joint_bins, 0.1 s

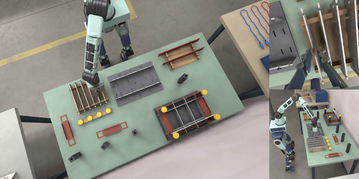R joints 12 45 -20 99 22 41 -44, 488 -228 891, 0 1 -100, 1 -100 -1, 18. Torso joints 410. Base. Camera 824 -124 2031, -20 10 -98, 38 92 2

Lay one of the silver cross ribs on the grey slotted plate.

128 128 128 128 129 127 127 33 128 128 128 128
